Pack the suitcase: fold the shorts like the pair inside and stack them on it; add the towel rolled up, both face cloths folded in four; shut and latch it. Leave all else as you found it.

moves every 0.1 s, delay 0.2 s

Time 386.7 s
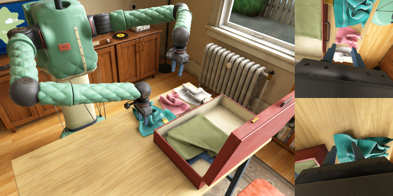C539 R499714459500600500444500583046e387630412 L546662503500600500444500583047e562616624

hold
R499502499 L499501497
R498502498
L499501497
hold
hold
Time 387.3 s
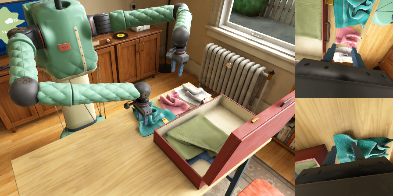C539 R499714459500600500444500583046e386630412 L546662503500600500444500583047e562616624

hold
R501505499500501500500
R502509498500502500500
R503515497500503500500
R504518497500504500500
R504520498500504500500
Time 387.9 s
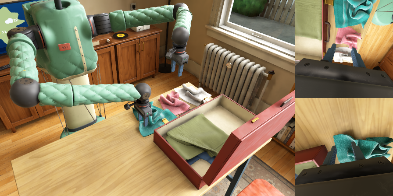C539 R500717459500600500447500585046e387632412 L546662503500600500444500583047e562616624

R504519497500504500500
R504519497500504500500
R504519498501504500500e507504504
R503516498501503500500
R502511498500502500500
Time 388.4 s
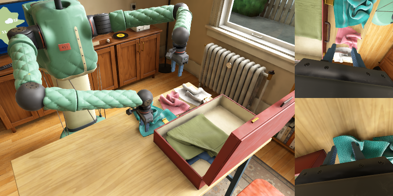C539 R502727458500600500453500588046e390638414 L546662502500600500444500583047e562616624

hold
R500502498
R500502498
hold
hold
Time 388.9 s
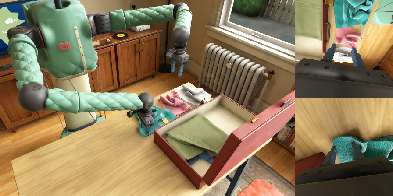C539 R502730458500600500455500589046e391639414 L546662503500600500444500583047e562615624

R500503499
R500504499
R500504499
R500504499
R500505499
R500505498
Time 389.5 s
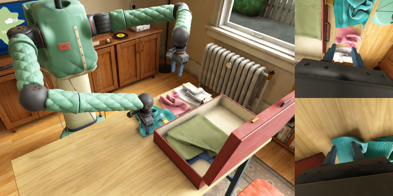C539 R502731458500600500455500589046e391640414 L546662502500600500444500583047e562615624

R500504498
R500504499
R500504499
R500504499500500500493
R500504499
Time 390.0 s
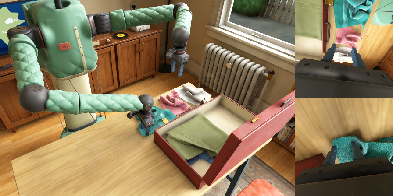C539 R502732458500600500455500589046e391641415 L546662502500600500444500583047e562615624

R500505499
hold
R500504498500500500490
R500504498500500500490
R499504499500500500503
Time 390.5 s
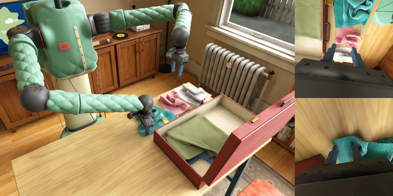C539 R502733458500600500455500589030e391641415 L546661503500600500444500583047e562615624

R499505499
R500505499500500500496
R500504499
hold
hold
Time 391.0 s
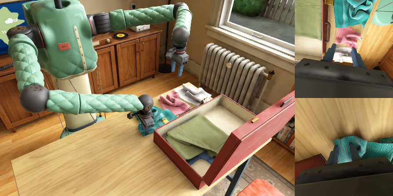C539 R502733458500600500455500589030e391641415 L546662503500600500444500583047e562615624

R499504499501500500492
hold
R500504498500500500494
hold
R499505499500500500495
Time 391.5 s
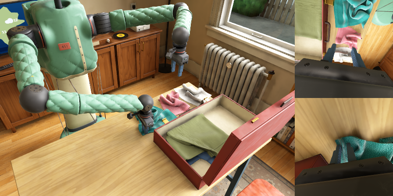C539 R502733458500600500455500589012e391641415 L546662503500600500444500583047e562615624

hold
R499504499
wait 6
R499505499
hold
hold
R499504499
hold
hold
R499505499
hold
R499504499
hold
hold
R499505499
hold
hold
hold
R499504499
hold
hold
R499505499
hold
hold
R499504499
hold
R499505499
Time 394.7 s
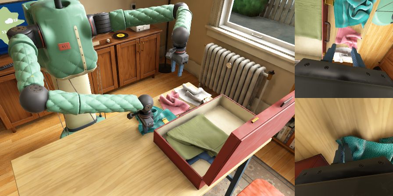C539 R502733458500600500455500589006e391641415 L546662503500600500444500583047e562615624

hold
hold
hold
hold
R499504499
hold
R499505499
hold
hold
hold
R499504499
hold
hold
R499505499
hold
hold
hold
R499504499
hold
hold
R499505499
hold
R499505499500500501490
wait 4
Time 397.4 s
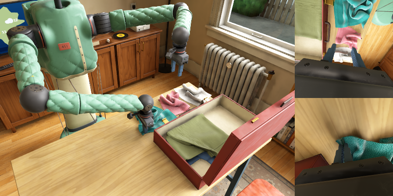C539 R502733458499600500455500589004e391641415 L546662503500600500444500583047e562615624

hold
R494503496 L496504495
R488501492501499500500 L492508490
R482498488501498499500 L488512485
R478495486500497500500 L484514482
R477495485500498500500 L483514482
R477497486501498500500 L483515483500500499500e501498491
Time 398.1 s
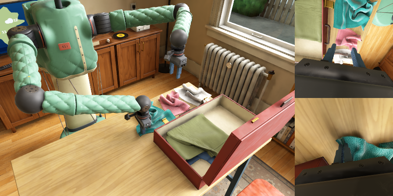C539 R497732454500600500453500588004e384639411 L542665498500600500444500583047e563616618

R477499486501498500500 L482516484e501498490
R479501486 L481515484e501500490
R479502486500499500500 L481515484e501501489
R479502486 L481516484e500501486
R478501485500499501500 L481515484e500500486
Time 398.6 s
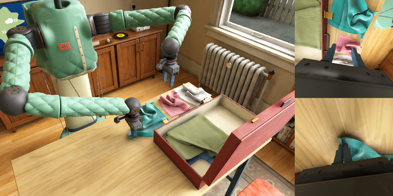C539 R484730447500600501450500587004e371638406 L532673490501600500444500583047e564616607

R478502486500499501500 L481515484
R479502486500499500500 L481515484
R479503486 L481516484
R480502486500498500500 L481515484
R479502486 L481515484
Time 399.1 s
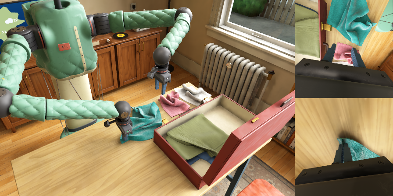C539 R472730440500600500449500586004e359636402 L521680482501600500444500583047e564617596

R480502487e478492495 L481515484e499500484
R480502487e478491496 L481515484e498497483
R480502487501499500500 L480515484
R480502486 L480515485
R480502486500499501500 L480515484
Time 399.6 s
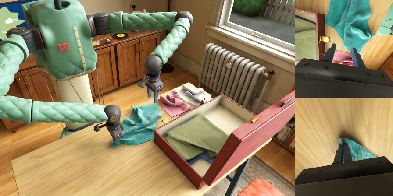C539 R461730433500600500448500585004e347635400 L510688474501600500444500583047e563619583

R481502487 L480516484
R481502487500498500500 L480516485
R481502487 L480515485
R481502487 L480515485e496501481
R482502487500499500500 L480515484e495501479
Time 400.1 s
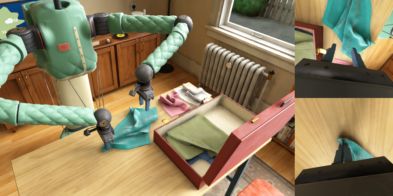C539 R450730427500600501446500584004e335634399 L499695466501600500444500583047e560622570

R482501487 L480515484e494502478
R483502488500499500500 L481515485
R487502490 L484512488
R491502493 L489509492
R495501496 L495505495
